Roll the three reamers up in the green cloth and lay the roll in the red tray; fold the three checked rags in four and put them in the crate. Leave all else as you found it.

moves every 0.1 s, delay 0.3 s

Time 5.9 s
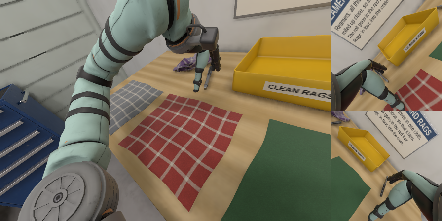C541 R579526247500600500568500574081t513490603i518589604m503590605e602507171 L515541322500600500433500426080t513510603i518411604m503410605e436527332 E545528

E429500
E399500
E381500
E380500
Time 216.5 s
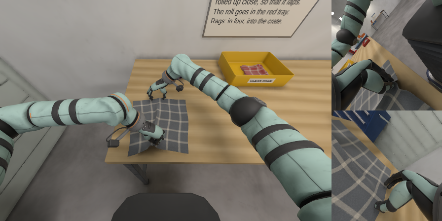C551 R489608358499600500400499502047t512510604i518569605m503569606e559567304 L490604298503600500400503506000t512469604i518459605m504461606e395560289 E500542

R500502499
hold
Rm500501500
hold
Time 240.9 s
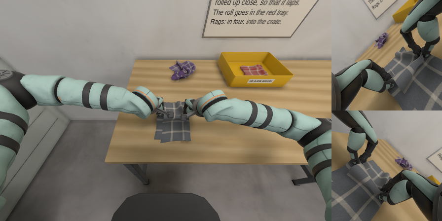C551 R521603329487599501488498599000t514529605i518540605m504542604e602570288 L494603331512599499488501401000t513467605i518456606m505455605e412544301 E500542

R500477499 L499478499
R500473499 L499474499
R500471500 L499472499
R501471500 L499471499
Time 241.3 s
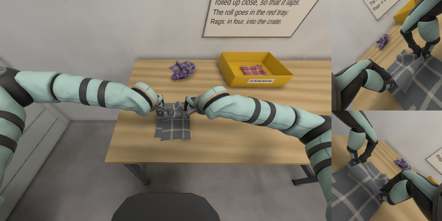C551 R521600329487599501488498599000t514529605i518540605m504542604e602568289 L494599331512599499488501401000t513467605i518456606m505455605e412542301 E500542

R500471501499500500500 L499471500
R500470504 L499471502
R501471507 L499471505
R501472509 L499471507
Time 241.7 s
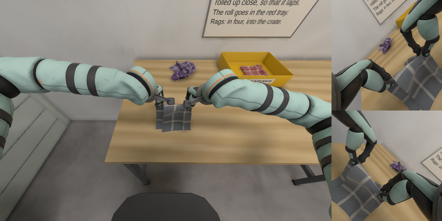C551 R522587329487599501488498599000t514529605i518540605m504542604e602560291 L494586331513599499488501401000t513467605i518456606m505455605e411534300 E500542

R501475511 L499475509
R500480513 L499480512
R500485518 L499484517
R501488522 L499488521
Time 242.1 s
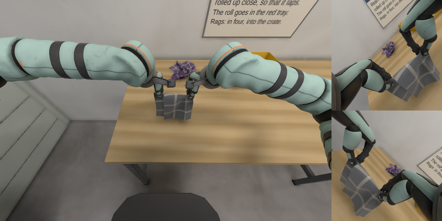C551 R522574333487599500488499599000t514529605i518540605m504542604e601551294 L494574334513599499488501401000t513467605i518456606m505455605e411527299 E500542

R501492521 L499492520
R500496516 L499495516
R500498508 L499497508
L499498501
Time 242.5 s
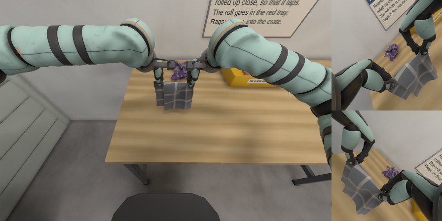C551 R522568342487599499488499599000t514529605i518540605m504542604e599547296 L494568342512599499488500401000t513467605i518456606m505455605e413525299 E500542

hold
hold
hold
hold
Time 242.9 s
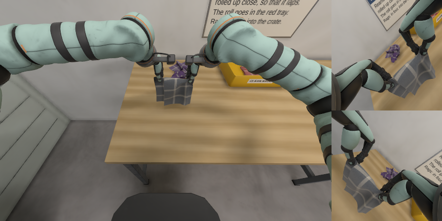C551 R522568345487599500488499599000t514529605i518540605m504542604e597547296 L494567345512599499488500401000t513467605i518456606m505455605e414525299 E500542

hold
hold
hold
hold
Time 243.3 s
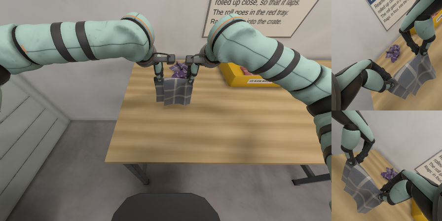C551 R522568345487599500488499599000t514529605i518540605m504542604e597548296 L494567345513599499488501401000t513467605i518456606m505455605e413525299 E500542

hold
hold
hold
hold
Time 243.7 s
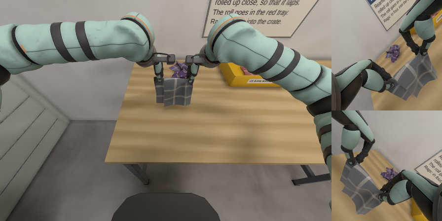C551 R522568345487599500488499599000t514529605i518540605m504542604e597548296 L494567345513599499488501401000t513467605i518456606m505455605e413525299 E500542

hold
hold
hold
hold
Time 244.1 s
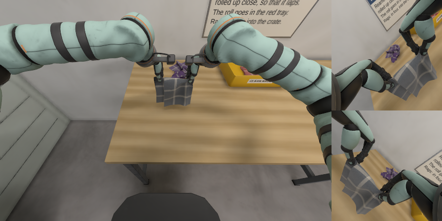C551 R522568345487599500488499599000t514529605i518540605m504542604e597548296 L494567345513599499488501401000t513467605i518456606m505455605e413525299 E500542

hold
hold
hold
hold
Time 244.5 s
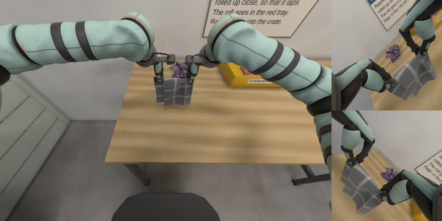C551 R522568345487599500488499599000t514529605i518540605m504542604e597548296 L494567345513599499488501401000t513467605i518456606m505455605e413525299 E500542

hold
R500498499e497505502 L499498499
Re498506503
Re499505504 Le500504502
